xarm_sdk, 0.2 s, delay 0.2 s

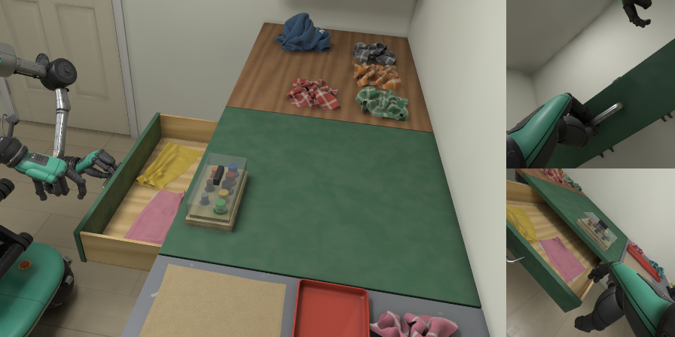R 507 -106 906, 8 3 -100, 96 26 9, 75, tips 15 2 125, 24 91 126, 7 91 125, -10 40 66, -21 39 59. L 503 179 747, 93 -3 -37, -37 1 -93, 0, tips 16 -42 124, 23 -49 125, 5 -43 122, -10 -42 56, -22 -42 51. Base. Camera 1077 -858 1643, -11 79 -60, 98 17 5
right.set_servo_cartesian([507.1, -105.9, 906.4, 175.1, -0.2, 105.0])
right.set_gripper_position(661)
right.move_thumb(14.7, 1.6, 124.7)
right.move_index(23.8, 91.2, 125.7)
right.move_middle(6.6, 91.4, 125.3)
right.move_ring(-9.8, 40.4, 66.1)
right.move_little(-21.4, 39.1, 59.3)
left.set_servo_cartesian([502.6, 178.5, 746.7, -111.6, -0.2, -91.8])
left.set_gripper_position(0)
left.move_thumb(15.9, -41.5, 123.6)
left.move_index(23.3, -49.5, 125.3)
left.move_middle(5.3, -42.6, 121.8)
left.move_ring(-10.2, -41.9, 56.2)
left.move_little(-21.7, -41.5, 51.0)
base.move(0.0, 0.0, 0.0)

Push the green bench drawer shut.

right.set_servo_cartesian([506.9, -106.0, 906.4, 175.1, -0.2, 105.0])
right.set_gripper_position(659)
right.move_thumb(14.8, 1.8, 124.7)
right.move_index(23.8, 90.7, 125.7)
right.move_middle(6.6, 90.9, 125.3)
right.move_ring(-9.8, 40.4, 66.3)
right.move_little(-20.6, 39.2, 58.9)
left.set_servo_cartesian([521.3, 178.6, 748.9, -111.6, -0.1, -91.8])
left.move_thumb(18.8, -71.6, 108.6)
left.move_index(18.5, -32.5, 117.1)
left.move_middle(4.4, -34.5, 116.6)
left.move_ring(-10.2, -42.9, 55.2)
left.move_little(-21.2, -41.2, 51.1)
base.move(-0.1, 0.0, 0.0)
